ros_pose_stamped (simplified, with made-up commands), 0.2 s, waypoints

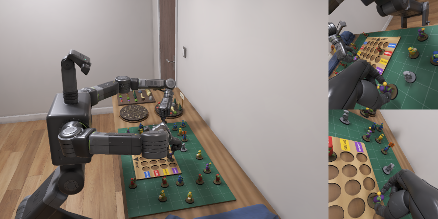R 479 3 54, 2 0 -100, 72 69 1, 14, tips 16 25 124, 15 65 125, 6 44 70, -10 41 62, -22 40 56. L 513 334 106, 3 -2 -100, 56 83 0, 6, tips 15 -30 124, 16 -58 126, 6 -44 69, -10 -41 62, -21 -40 56. Base. Camera 185 -1206 875, 19 89 -41, 98 -22 -1
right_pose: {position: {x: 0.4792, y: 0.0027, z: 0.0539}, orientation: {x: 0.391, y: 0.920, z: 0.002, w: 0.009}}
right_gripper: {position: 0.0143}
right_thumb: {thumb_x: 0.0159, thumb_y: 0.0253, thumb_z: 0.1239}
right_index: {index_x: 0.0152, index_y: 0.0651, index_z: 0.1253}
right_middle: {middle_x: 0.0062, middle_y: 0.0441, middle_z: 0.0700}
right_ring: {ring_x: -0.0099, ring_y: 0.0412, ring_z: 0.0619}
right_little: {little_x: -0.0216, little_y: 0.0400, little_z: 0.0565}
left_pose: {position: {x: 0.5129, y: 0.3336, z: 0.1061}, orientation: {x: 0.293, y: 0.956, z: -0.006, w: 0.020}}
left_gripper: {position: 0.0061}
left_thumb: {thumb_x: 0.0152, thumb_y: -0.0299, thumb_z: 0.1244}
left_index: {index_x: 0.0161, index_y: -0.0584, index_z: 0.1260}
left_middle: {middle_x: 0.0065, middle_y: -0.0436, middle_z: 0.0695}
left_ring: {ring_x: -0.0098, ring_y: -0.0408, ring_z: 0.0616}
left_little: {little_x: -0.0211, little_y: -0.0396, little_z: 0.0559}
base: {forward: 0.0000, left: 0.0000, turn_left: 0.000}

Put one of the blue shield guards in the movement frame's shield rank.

right_pose: {position: {x: 0.4749, y: -0.0168, z: 0.0839}, orientation: {x: 0.454, y: 0.891, z: 0.002, w: 0.008}}
right_gripper: {position: 0.0226}
right_thumb: {thumb_x: 0.0159, thumb_y: 0.0201, thumb_z: 0.1239}
right_index: {index_x: 0.0155, index_y: 0.0728, index_z: 0.1254}
right_middle: {middle_x: 0.0061, middle_y: 0.0431, middle_z: 0.0730}
right_ring: {ring_x: -0.0099, ring_y: 0.0413, ring_z: 0.0629}
right_little: {little_x: -0.0211, little_y: 0.0390, little_z: 0.0585}
left_pose: {position: {x: 0.4999, y: 0.2751, z: 0.1061}, orientation: {x: 0.320, y: 0.946, z: -0.016, w: 0.044}}
left_gripper: {position: 0.0000}
left_thumb: {thumb_x: 0.0155, thumb_y: -0.0341, thumb_z: 0.1235}
left_index: {index_x: 0.0167, index_y: -0.0536, index_z: 0.1248}
left_middle: {middle_x: 0.0065, middle_y: -0.0435, middle_z: 0.0693}
left_ring: {ring_x: -0.0099, ring_y: -0.0404, ring_z: 0.0617}
left_little: {little_x: -0.0207, little_y: -0.0395, little_z: 0.0559}
base: {forward: -0.0002, left: 0.0004, turn_left: 0.000}
